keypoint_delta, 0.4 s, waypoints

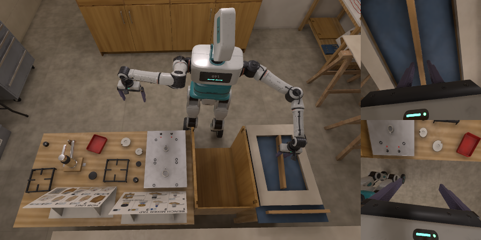R -326 1136 766, 0 100 0, -100 0 10, 128. L 693 1412 458, 0 100 0, -99 0 13, 42. Base. Camera 2258, -1 88 47, 100 2 0

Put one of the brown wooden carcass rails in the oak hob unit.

R500499500 L500525499500499500500499500
